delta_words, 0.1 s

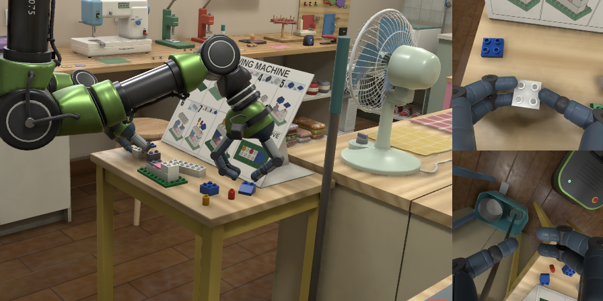R 60 416 1083, -1 100 0, -97 -1 24, 22, tips 0 -20 130, 12 19 130, -12 19 130. L -192 530 1539, 47 77 44, 67 2 -74, 25, tips 0 21 127, 12 -20 131, -12 -22 131. Base. Camera 1323, 2 32 95, 100 -6 0

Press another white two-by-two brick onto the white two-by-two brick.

R right 0t500500500i500500500m500500500 L right 1 up 15 close 15t500487494i500512493m500513494 B500500500
